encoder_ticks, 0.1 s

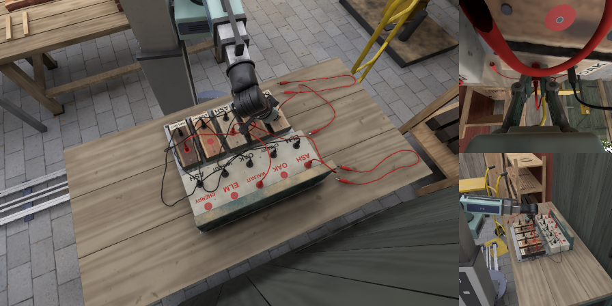R joints 83 79 42 42 32 -94 -115, 228 -465 896, 50 29 -82, -50 86 0, 12. Torso joints 696. Base. Camera 14 -905 1606, 5 41 -91, 99 -13 -1
2993,2947,42,42,2412,981,736,12,696,0,0,2048

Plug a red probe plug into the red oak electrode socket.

2993,2948,42,42,2413,980,736,30,696,0,0,2048
